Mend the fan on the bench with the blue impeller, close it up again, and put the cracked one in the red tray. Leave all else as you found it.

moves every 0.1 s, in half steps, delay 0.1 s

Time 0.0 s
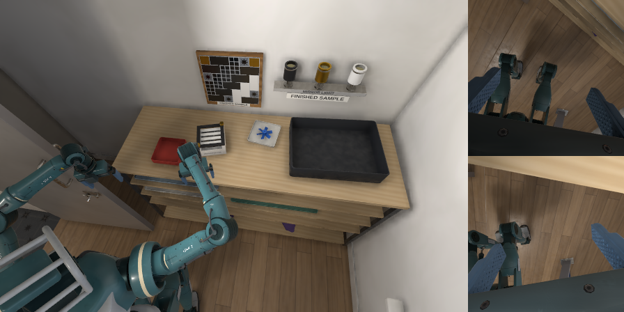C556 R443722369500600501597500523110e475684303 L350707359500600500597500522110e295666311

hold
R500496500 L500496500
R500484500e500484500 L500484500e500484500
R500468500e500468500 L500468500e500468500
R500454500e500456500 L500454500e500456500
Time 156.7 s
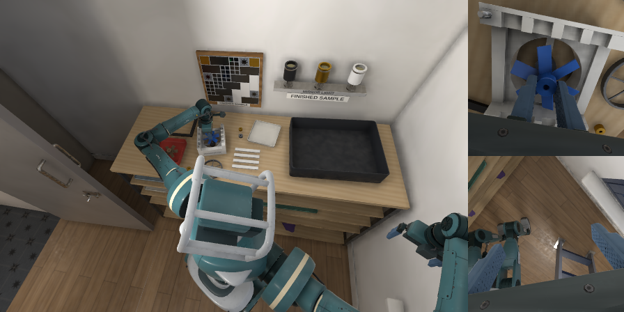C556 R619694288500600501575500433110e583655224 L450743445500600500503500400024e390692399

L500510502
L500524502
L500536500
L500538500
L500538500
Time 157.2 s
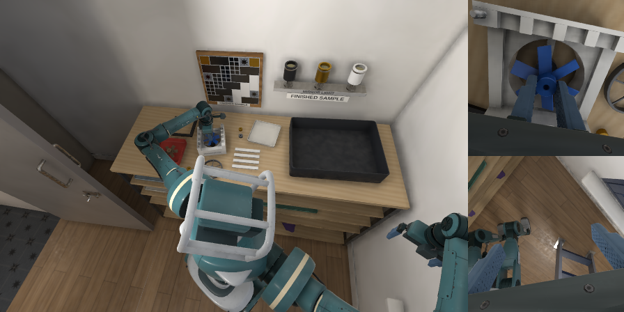C556 R619694288500600501575500433110e583655224 L450748446500600500503500400024e390692399

L500534500502500500500
L500522500
L500508500
hold
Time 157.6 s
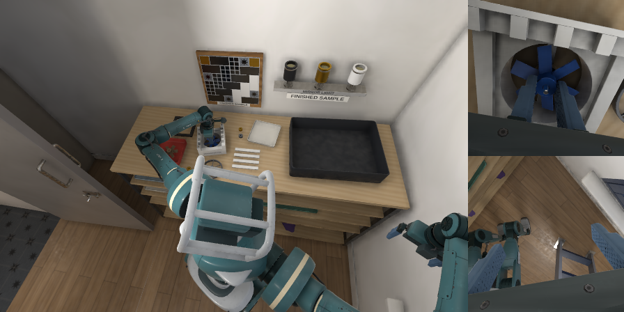C556 R619694288500600501575500433110e583655224 L450754446500600500503500400024e390693399

hold
L500502500500500500510
L500502500500500500509
hold
hold
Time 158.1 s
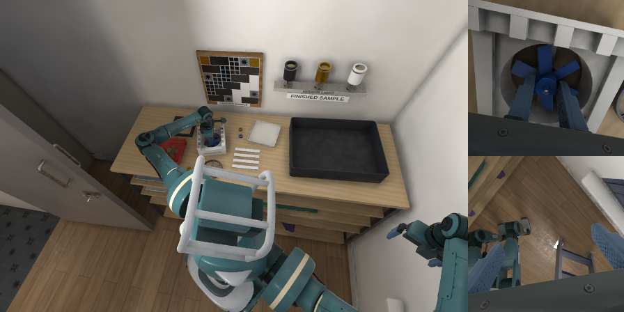C556 R619694288500600501575500433110e583655224 L450754446500600500503500400033e390693399

L500488500
L500466500
L502444500
L500432500
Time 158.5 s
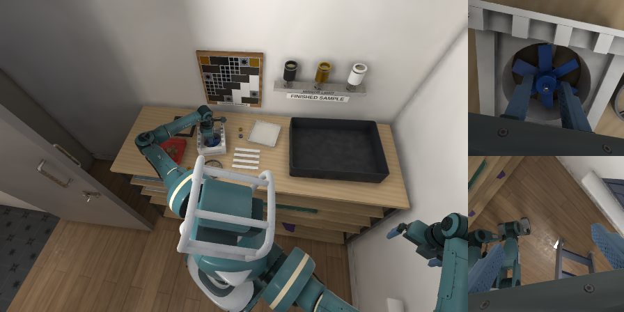C556 R619694288500600501575500433110e583655224 L450752446500600500503500400033e390693399

L510442504500500500504
L527466508498498500500
L556488517
L583496525500496500500
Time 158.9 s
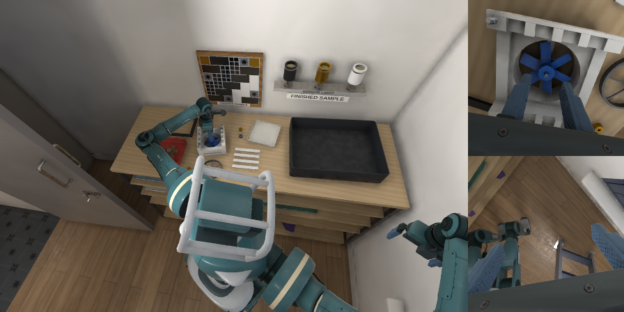C556 R618694288500600501575500433110e583655224 L452740446500600500503500400037e392693401

L603502530500494500500
L610506533500494500500
L606520533500494500500
L597538529502496500500
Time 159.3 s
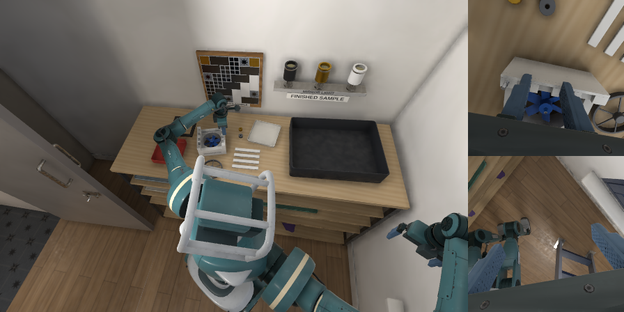C556 R619694288500600501575500433110e583655224 L471740452500600499507499400037e410699412

L575554524502496500500
L544560515
L515548506
L502524502
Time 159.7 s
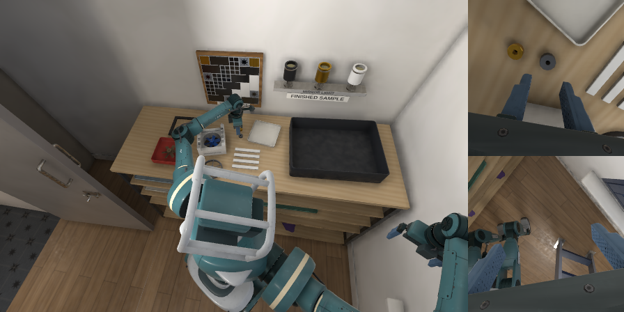C556 R619694288500600501575500433110e583655224 L488750457500600500509500400037e425705416

L500506500
hold
hold
L500516500
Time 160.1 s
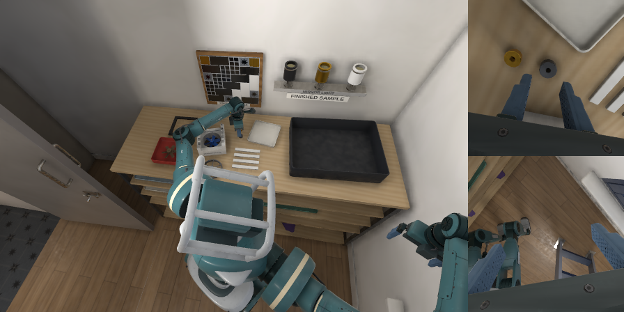C556 R619694288500600501575500433110e583655224 L488753457500600500509500400037e425706416

L502530500
L510528500
L518516499
L514516500
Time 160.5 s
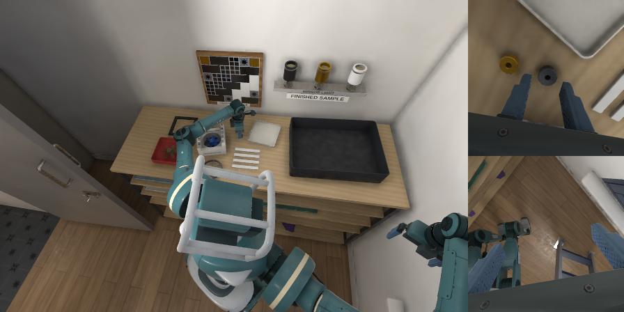C556 R619694288500600501575500433110e583655224 L489758457500600500509500400037e426707416

L504522501
L500518500
L500510500500500500463
hold
